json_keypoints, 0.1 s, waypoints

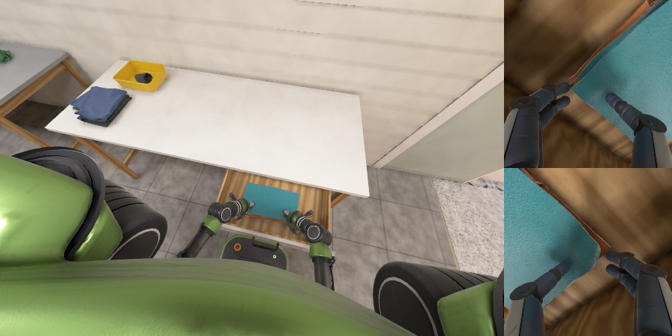R 303 -132 704, 12 12 -99, -68 -72 -17, 52, tips 0 -35 146, 12 34 147, -12 34 147. L 303 99 706, 12 -12 -99, 69 -70 17, 52, tips 0 35 146, 12 -34 147, -12 -34 147. Base. Camera 94 15 1583, 47 11 -88, 22 -97 0
{"right": {"points": [288.6, -146.4, 822.8, 327.2, -106.6, 710.5, 278.7, -157.9, 698.5], "thumb": [0.0, -34.8, 145.8], "index": [11.5, 34.0, 146.6], "middle": [-11.5, 33.9, 146.7]}, "left": {"points": [289.2, 113.6, 823.9, 328.3, 74.2, 711.7, 278.6, 124.4, 699.6], "thumb": [0.0, 34.9, 145.5], "index": [11.5, -34.0, 146.7], "middle": [-11.5, -33.8, 147.1]}, "base": [0.0, 0.0, 0.000]}

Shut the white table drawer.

{"right": {"points": [284.2, -150.9, 822.7, 322.9, -110.9, 710.4, 274.0, -162.7, 698.3], "thumb": [0.0, -34.9, 145.7], "index": [11.5, 34.3, 146.7], "middle": [-11.5, 33.4, 146.2]}, "left": {"points": [284.4, 117.4, 823.8, 323.2, 78.4, 711.3, 273.2, 128.9, 699.6], "thumb": [0.0, 35.2, 145.5], "index": [11.5, -34.1, 146.6], "middle": [-11.5, -33.9, 147.0]}, "base": [-0.7, 0.3, 0.000]}
